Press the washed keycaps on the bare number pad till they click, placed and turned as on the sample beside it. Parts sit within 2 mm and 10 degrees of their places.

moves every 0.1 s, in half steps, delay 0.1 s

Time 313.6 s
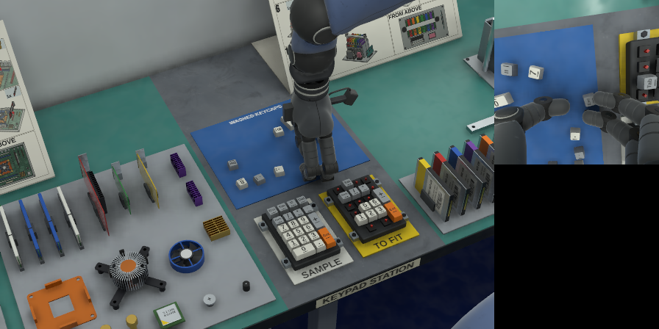C546 R520774518500600500524500403025t500479659i515533661m485520660e611628504

R510470503500518500500
R522480509500538500500i500498500e527500504
R536492513500558500500i500498499
R548498517500574500500i500497499
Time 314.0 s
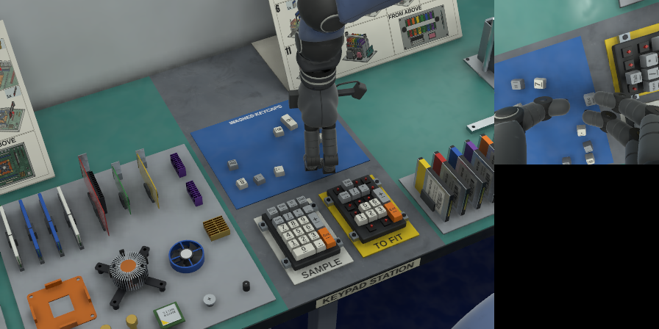C546 R525770520500600500495500400025t500479659i515533662m485520660e618627505

R555500520501584498500e561530517
R557498519501588498500i500498499e560528514
R558498518500588500500i500498499e565530512
R557496519500588500500e566530510
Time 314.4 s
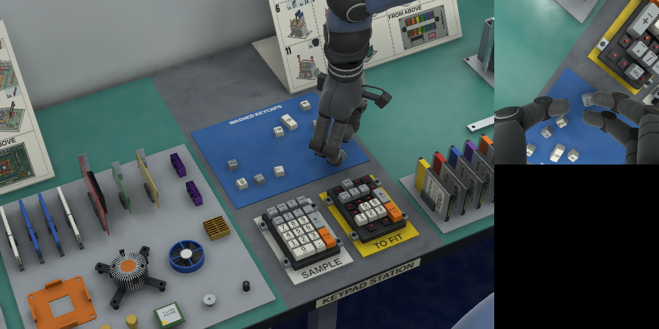C546 R536770525500600500441500419024t500479659i515531661m485520660e629632508

R558498522500588500500i500499499e563532509
R555504520501582498500e555532507
R548510515501572498500e547532505
R536514509500552500500e533532505
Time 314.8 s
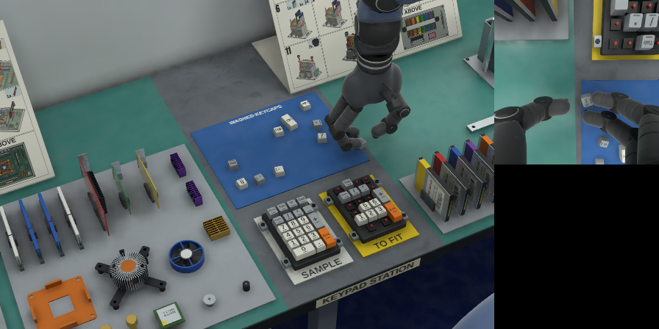C546 R548771530500600500404500471023t500479659i515529660m485520660e644637510

R522518504500534500500e522526504
R509510500500516500500
R503502499
Ri500501501
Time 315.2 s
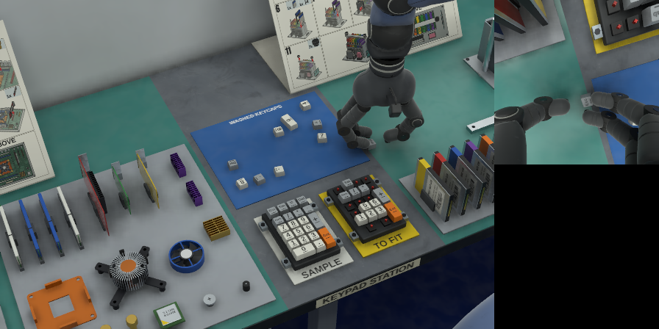C546 R553774532500600500400500493023t500479659i515529659m485520660e650642510

hold
hold
hold
hold
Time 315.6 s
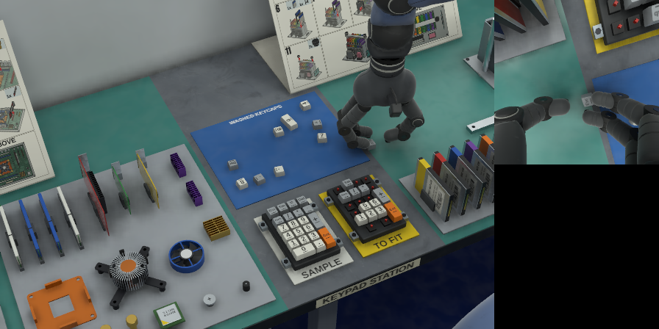C546 R553774532500600500400500493023t500479659i515530660m485520660e650642510

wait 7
R497502496i500500499
R495506496
R495506497
R496506498
R497504496
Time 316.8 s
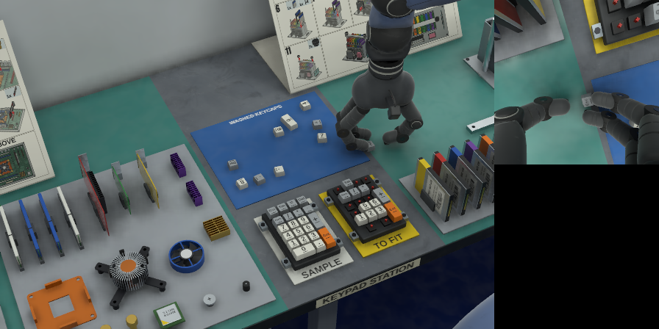C546 R552775532500600500400500493023t500479659i515530660m485520660e649643511

R497502496i500500501
R497500496
R495500496
R494500495i500501501
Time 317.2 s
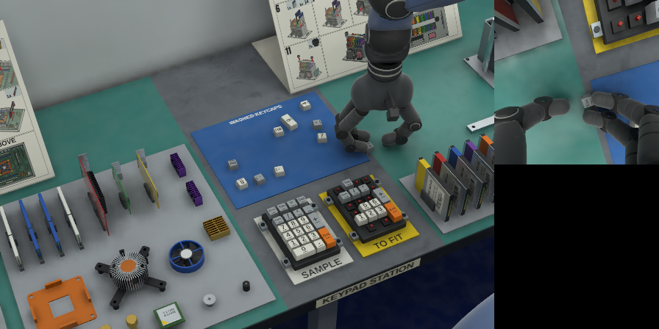C546 R552776531500600500400500493023t500479659i515530659m485520660e649644511

R494498495
R492498494i500503502
R490498493
R488500492
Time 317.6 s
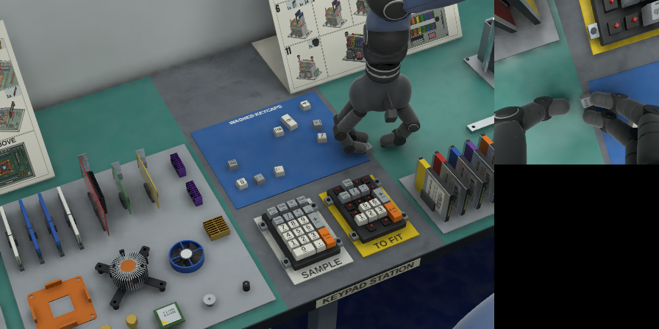C546 R551776531500600500400500493022t500479659i515528659m485520660e648644511

R487500489i500505503
R490498493i500500501
R493498496i500499500
hold
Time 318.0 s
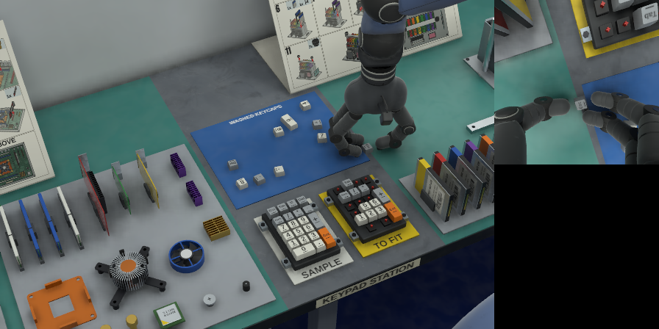C546 R549777530500600500400500493023t500479659i515530661m485520660e646644511

hold
hold
R496494498501492498500t500498500i500495500m500502500
R494492499501482498500
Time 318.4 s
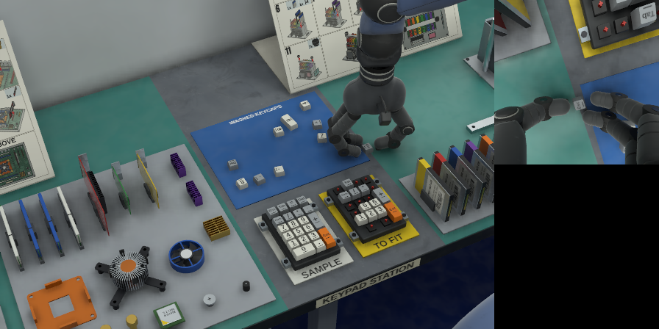C546 R548777530500600500400500490023t500479659i515528660m485520660e645644511

R492492503500474500500i500495500
R491494505500472500500i500496500e487490498
R492496503500482500500
hold
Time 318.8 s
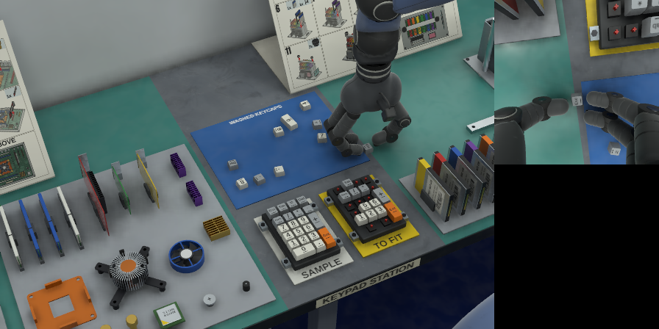C546 R547776531500600500404500473022t500477659i515522660m485522660e643642511

hold
hold
Rt500505500i500495500m500495500
hold
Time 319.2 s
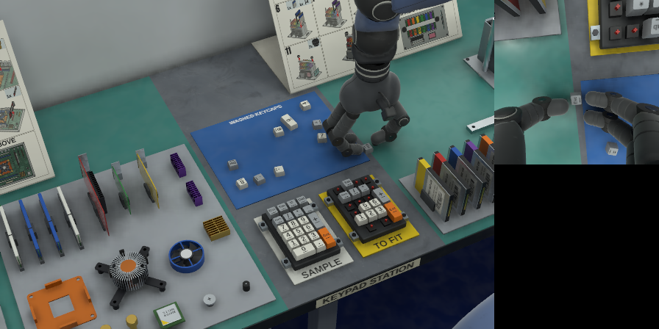C546 R547776531500600500404500473022t500477659i515522660m485521660e643642511

Ri500495500
Rt500503500i500495500m500495500
Rt500503500i500495500m500495500
Rt500499499i500495500m500495500
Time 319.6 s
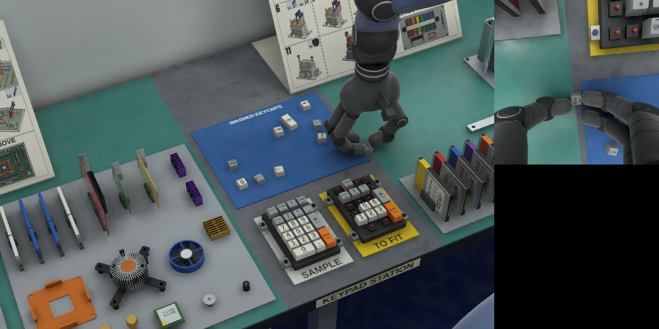C546 R547776531500600500404500473011t500482659i515515660m485515660e643642511

Rt500498499i500499500m500495500
Rm500495500
Rm500495500
Rt500502500i500498499m500500499
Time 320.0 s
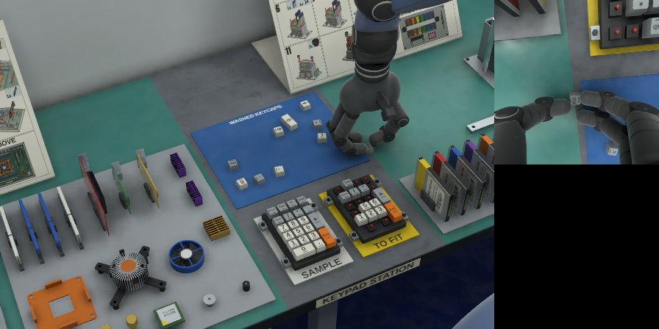C546 R547776531500600500404500473008t500481658i515513660m485510660e643642511

Rt500504499i500496499m500500499
Rt500506500i500495500m500498500
Rt500502499i500498499m500499500
R499494497t500504498i500497498m500497500
R499488497t500504497i500496497m500498499
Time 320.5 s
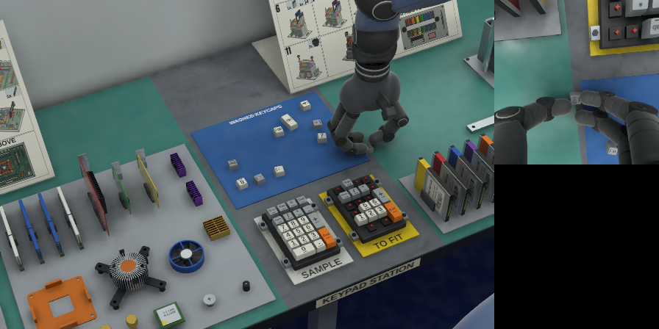C546 R547775531500600500404500473006t500482660i515514662m485508659e643641511

R498478499t500505498i500494497m500497499
R498468499
R496462494500494500500
R492464485500482500500
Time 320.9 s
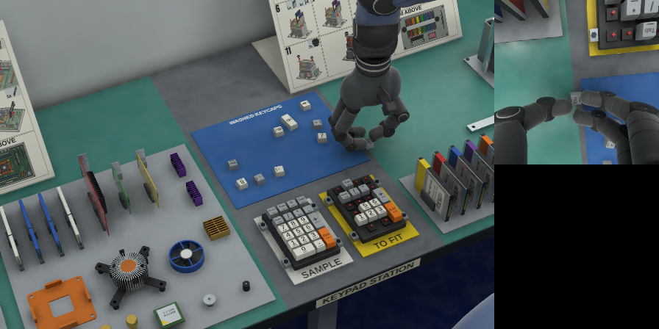C546 R547772531500600500404500473005t500483659i515514661m485505659e644639510

R486470471500464500500e486472493
R476478455500442500500
R467484441500422500500
R464492429501408498500e455470491
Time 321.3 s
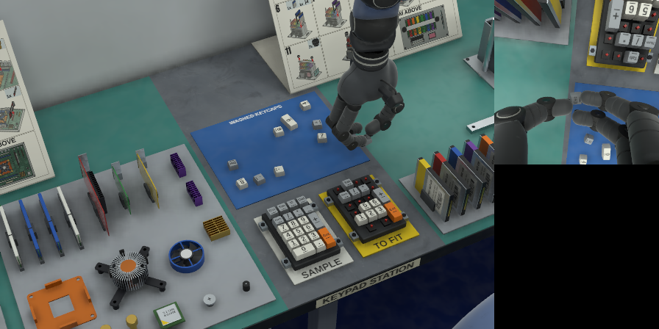C546 R543765523500600500419500441004t500483659i515514661m485505658e640631508

R459496424501400498500e452466490
R456498422498398499500e445472489
R458500428498404499500e447476490
R465502431498412499500e452478490
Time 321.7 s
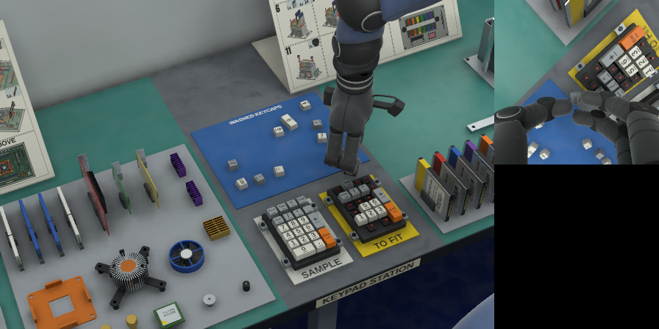C546 R535765507501600501482501402004t500483659i515514662m485505658e627624505

R475502447498434499500e466486492
R484500465499456502500e480492495
R489500481499476502500e491500500
hold
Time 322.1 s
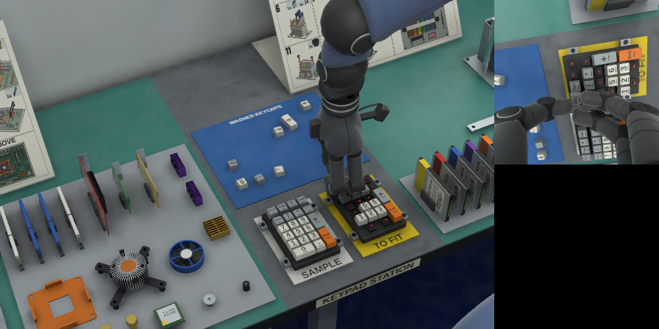C546 R530766497500600501525501403004t500483659i515514662m485505658e622621503

hold
hold
hold
R498502499500498500500
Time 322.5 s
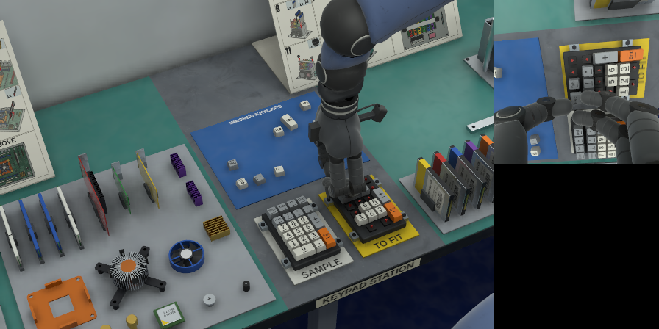C546 R530766497500600500528500404004t500483659i515514662m485505658e621621503

R498506499500494500500
R498508499
R498510499
R499510497
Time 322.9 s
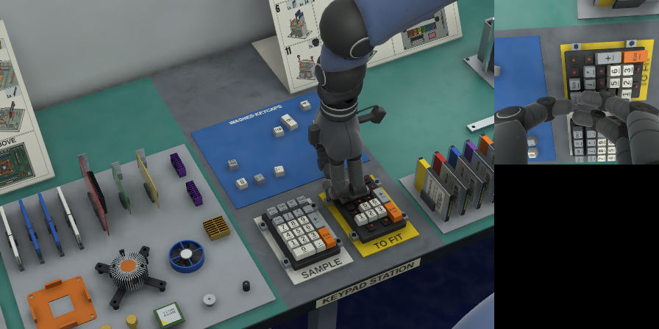C546 R530768497500600500531500405004t500483659i515514662m485505658e621622504

R499508497
hold
hold
hold
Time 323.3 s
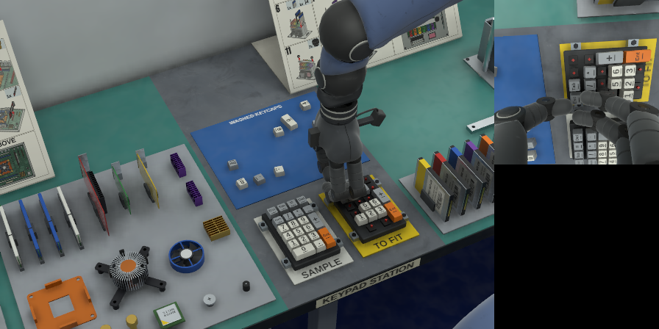C546 R530769497500600500531500405005t500482660i515514660m485505658e620623504

R500500500
R502496501502498501500
R500498500
R499502497
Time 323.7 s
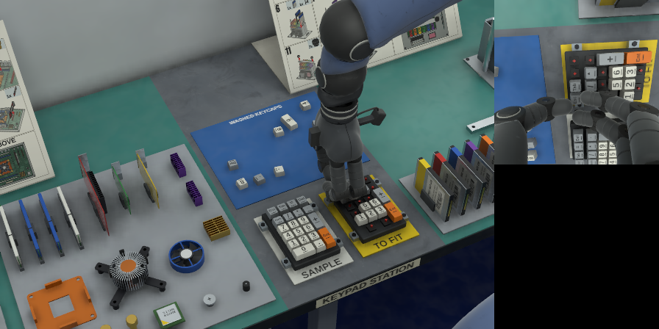C546 R530769497500600501532501405004t500482660i515514661m485505658e621623504

R499502497500500500500
hold
hold
R499500497t500502498i500497499
R499498497t500501500i500499500
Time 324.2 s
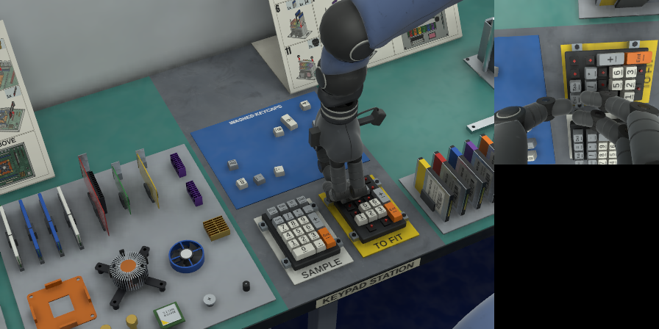C546 R530769497500600500532500405005t500482660i515514660m485505658e621623504

Rt500498500i500502500m500502500
R499496497t500497500i500503500m500503500
R500494496t500495500i500505500m500505500
R500492496t500495500i500506500m500511501
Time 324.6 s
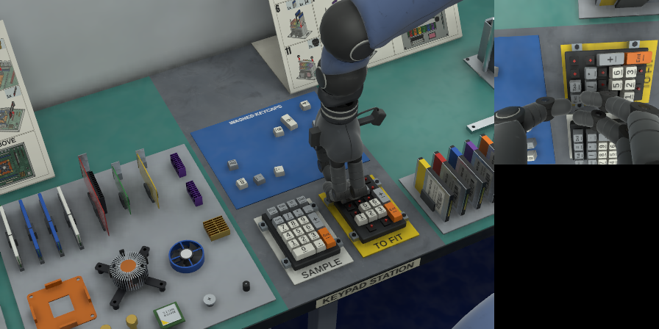C546 R530769497500600500532500405009t500480660i515516660m485506658e621622504

R499488497t500499499i500504500m500512501
R499486497i500502500
R499490497m500505501
hold
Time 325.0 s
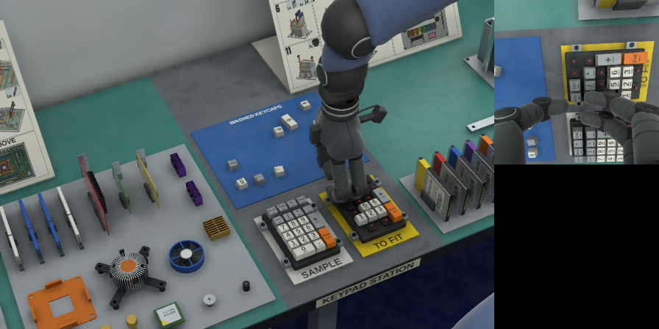C546 R530767497500600501532501405019t500478659i515520660m485518659e622621504

Rt500501500
hold
R500498496498500499500
R509498487493500496500
R517500479488500496500
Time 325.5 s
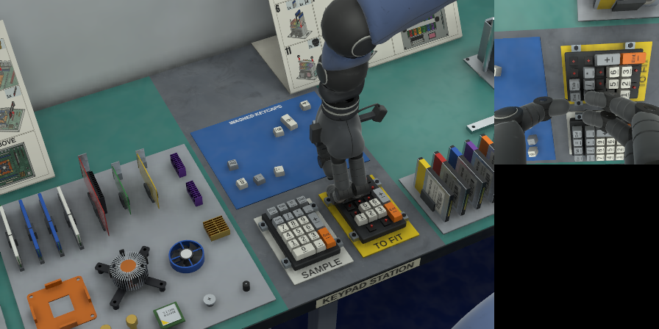C546 R531767496500600499532499405018t500479659i515520660m485519660e622622504

R512504484490500497500
R504506493
R500510496
R499512497e493506501
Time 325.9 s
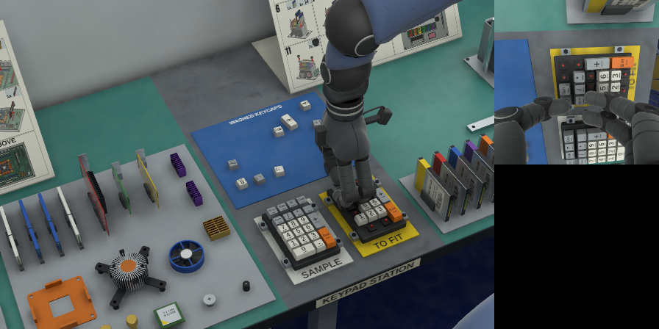C546 R533768494502600494532493405018t500479659i515520660m485519660e623623505

Re493506501
R500504496
hold
hold
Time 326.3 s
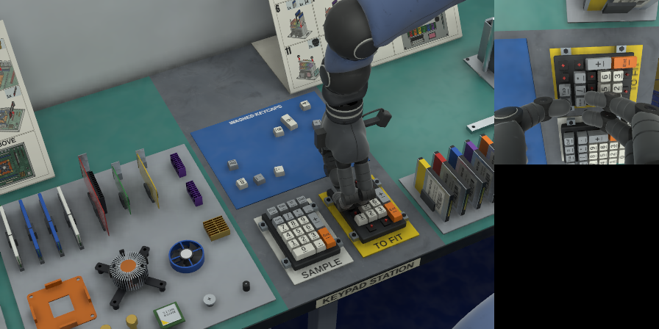C546 R533769494502600494532494405018t500479658i515520660m485519660e623623505

R500494496502500501500t500499502
R499484497504500500500
R494476508506502501500
R483474521506502501500
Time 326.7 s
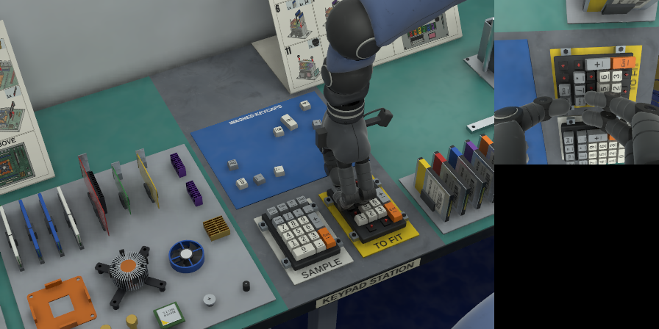C546 R533768494502600496532495405019t500479659i515520660m485519660e623622504

R468486547506504501500t500500499
R456498572505506503500e467508499
R446504592504508502500
R440506604502508501500
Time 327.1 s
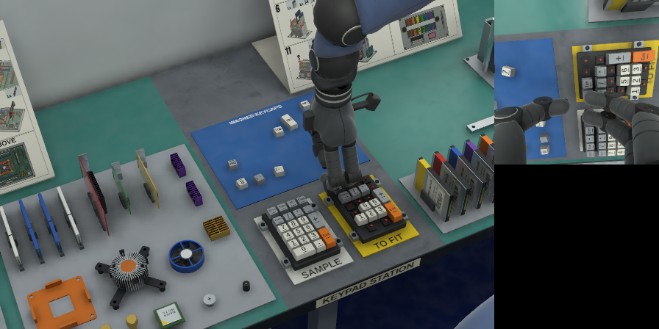C546 R527765504500600500529500404019t500479659i515520660m485519660e619621503

R437510605502510501500
R435514600503510499500e428540500
R442516587503508499500e428538498
R447516576502506501500e436540498
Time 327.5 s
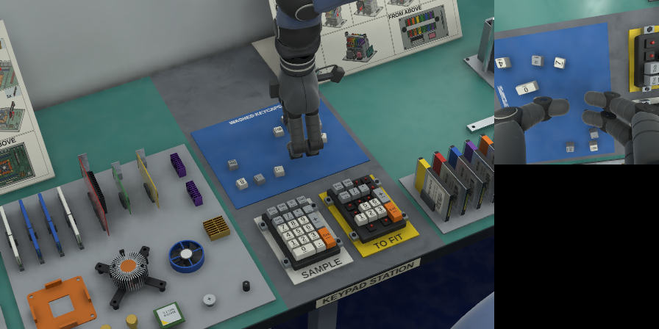C546 R513768527501600499522499402019t500479658i515520660m485519660e606628503

R464514556504506502500
R480508532
R493502514
hold
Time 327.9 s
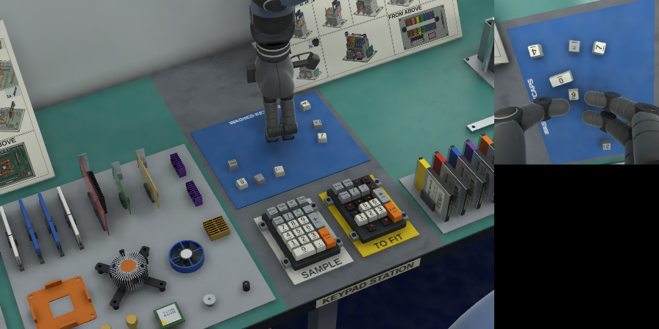C546 R504771540501600500518499402019t500478658i515520660m485519660e596634503

hold
hold
R499506497500502500500
R502514496
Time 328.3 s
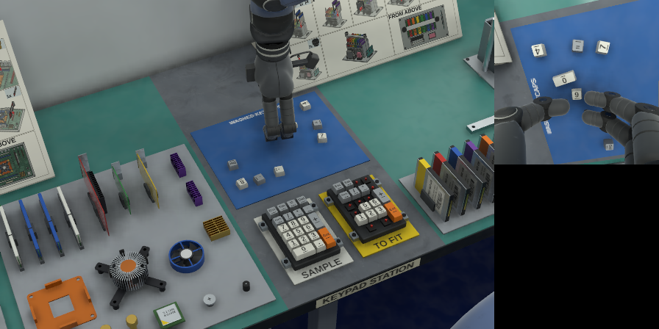C546 R504771541500600500518500402019t500478658i515520660m485519660e596635503

R502518496500502500500
R502516496
R499508497
hold
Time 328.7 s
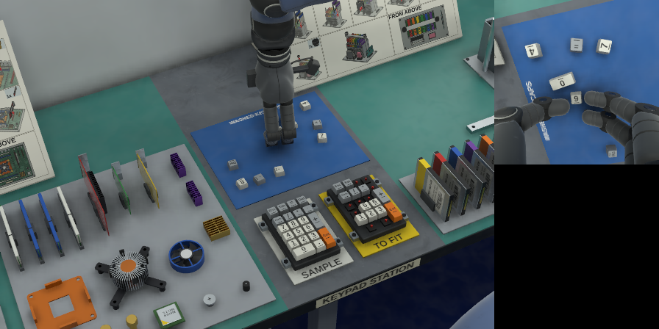C546 R504775541500600500516500401019t500478658i515520660m485519660e596637504

R499498497
hold
Rt500504500i500495500m500496500
Rt500505500m500495500
Ri500495500m500495500
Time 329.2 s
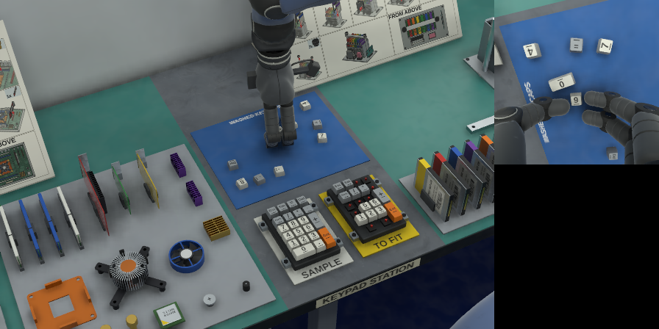C546 R504775541500600500516500401017t500479658i515519660m485519660e596638504

Rt500504500i500494500m500495500
Rt500503500i500495500m500495500
Rt500498500i500499499m500495500
Rm500495500
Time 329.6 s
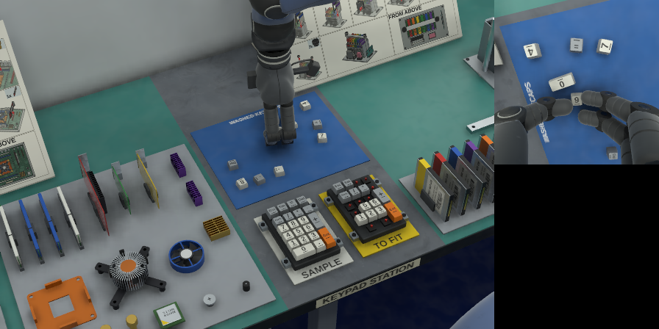C546 R505775541500600500516500401008t500483659i515515661m485512660e596638504

Rt500502499i500497498m500500499
Rt500504498i500496499m500500499
Rt500506498i500496499m500500499
Rt500505498i500495498
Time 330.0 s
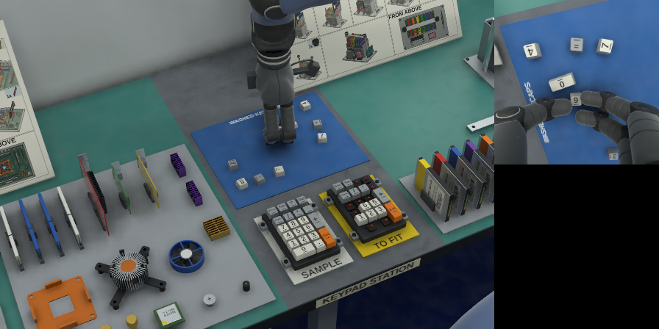C546 R504775541500600500516500401007t500482659i515514660m485509659e596638504

R499496497
R499492497
R498484495
R498474495
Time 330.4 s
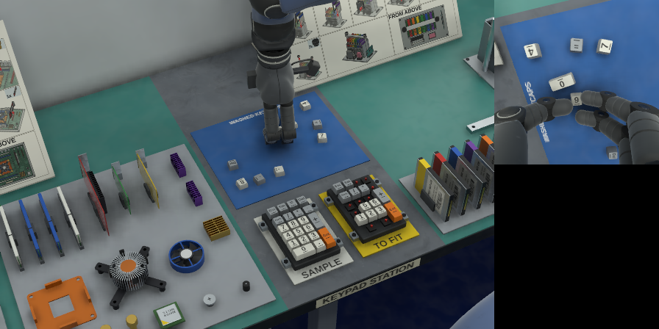C546 R504775541500600500516500401007t500483659i515515661m485509659e596637504

R500468496
R506466487500490500500
R515466474500478500500
R532470453500460500500
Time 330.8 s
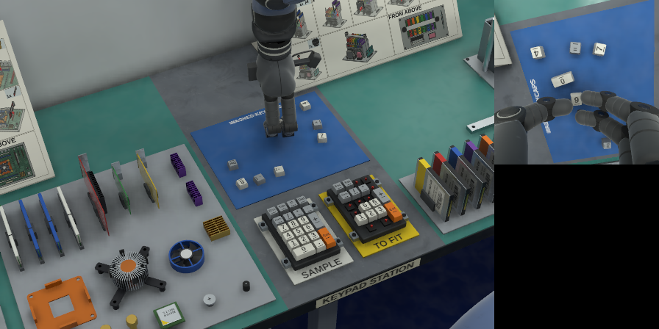C546 R505769540500600500519500402006t500483659i515515661m485509659e598633503

R548480434498442499500e550472502
R560488423498426499500e559472502
R566494416498416499500
R567496408498412499500e562476501
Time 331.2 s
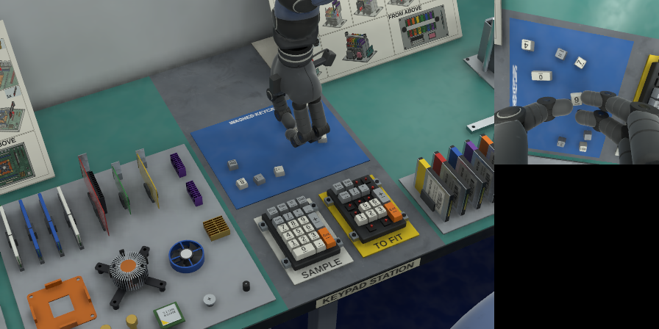C546 R516765527500600501558501419006t500483659i515515661m485509659e609624502

R570498403500412500500e565484503
R571500406498414499500e554476495
R572502408499414497500e555486498
R567504415499422497500e556508508
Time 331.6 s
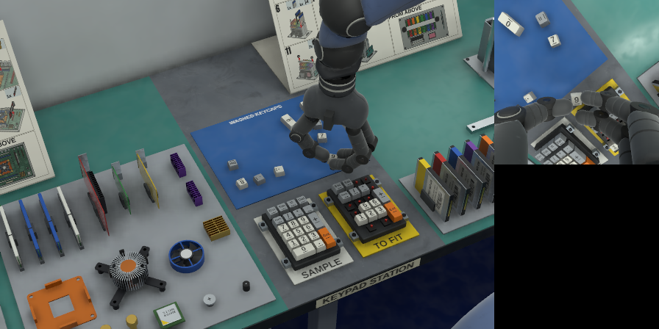C546 R532765507499600501596501473006t500483659i515515661m485509659e622617502

R557504425496432498500
R537504447496452498500
R519502469498472499500
R507500486
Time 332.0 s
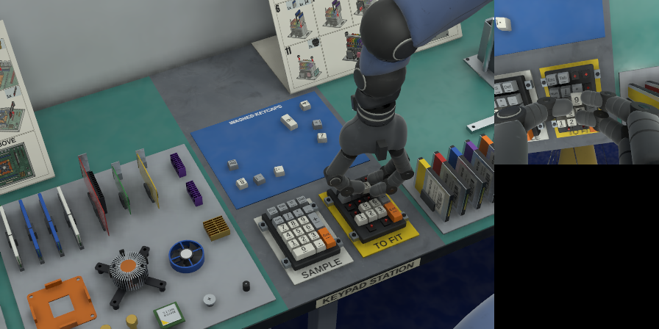C546 R545766491500600501597500526006t500483659i515515661m485509659e632616502

hold
R499498497499500497500
Ri500494497
R498498499500500500500
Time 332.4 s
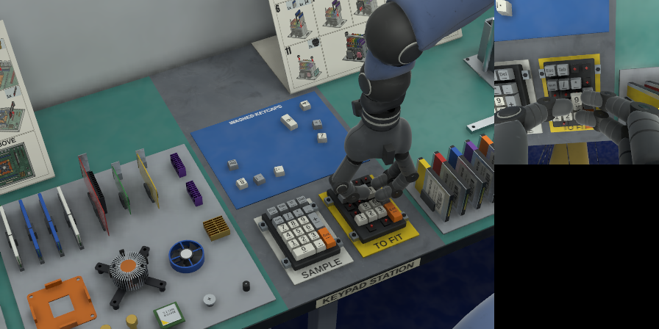C546 R546766491500600500596500529006t500483659i515515661m485509659e632615502

R498500499500498500500
R498504499500496500500
R497508501
R499508502
